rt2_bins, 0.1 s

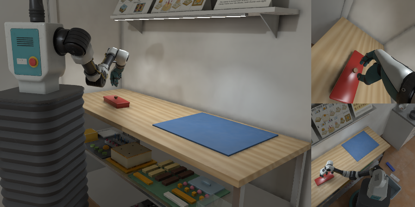R 636 -88 143, 0 0 -100, 72 69 0, 31, tips 15 24 124, 24 69 125, 6 70 126, -10 39 63, -21 39 57. Base. Camera -1144 -858 500, 94 26 -25, 27 -96 1

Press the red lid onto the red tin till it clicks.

0 122 125 132 128 128 128 175 128 128 128 128 128 128 128 128 128 128 129 129 127 128 129 128 128 128
